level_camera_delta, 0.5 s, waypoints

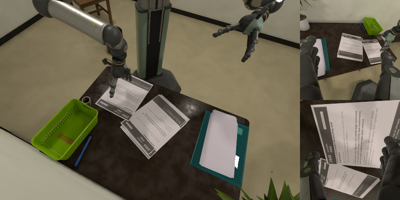R -129 691 521, -7 99 -14, 43 15 89, 126, tips 0 -76 145, 23 74 146, 0 74 147, -23 74 147. L 345 419 533, -67 41 -62, -71 -14 69, 126, tips 0 76 145, 23 -74 147, 0 -74 147, -23 -74 147. Camera 784, 4 85 53, 100 -4 0

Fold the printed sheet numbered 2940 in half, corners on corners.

R515501511508499496500t500500500m500500500r500501500 L501500500
